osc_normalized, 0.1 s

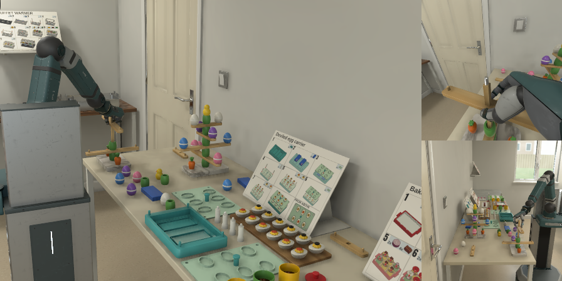R 482 -371 214, 67 3 -74, 6 -100 0, 14, tips 15 27 125, 15 68 125, 7 43 69. Base. Camera -1670 151 745, 87 -42 -27, -43 -90 3

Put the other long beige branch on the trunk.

[0.002, 0.000, -0.108, 0.000, 0.000, 0.000, 1.00, 0.000, 0.000, 0.000, 0.000, 0.000, 0.000, 0.000, 0.000, 0.000, 0.000, 0.000, 0.000]
